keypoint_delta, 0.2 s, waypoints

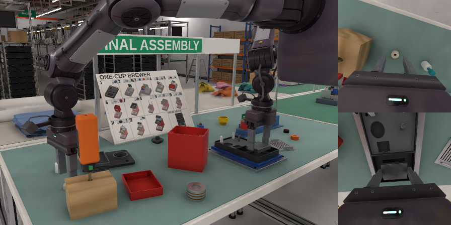R 304 315 881, 0 100 0, 79 0 61, 70. L -267 326 676, 0 100 0, -73 0 68, 47. Base. Camera 374, 0 23 97, 100 -1 0

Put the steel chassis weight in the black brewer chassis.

R499500500508499506493499494 L500500500 B500500500
